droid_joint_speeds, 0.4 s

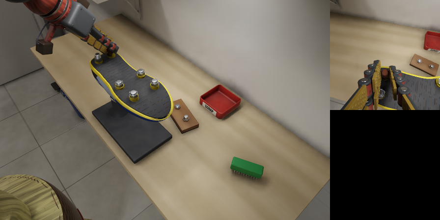R joints -18 -29 19 120 2 34 -3, 464 145 250, 56 20 -81, 34 -94 1, 17. Torso joints 41. Camera 255 -394 632, 39 54 -75, 81 -59 -1

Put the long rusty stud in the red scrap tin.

[0.10, 0.15, 0.02, -0.16, -0.12, -0.20, 0.18, 0.90, 0.000]
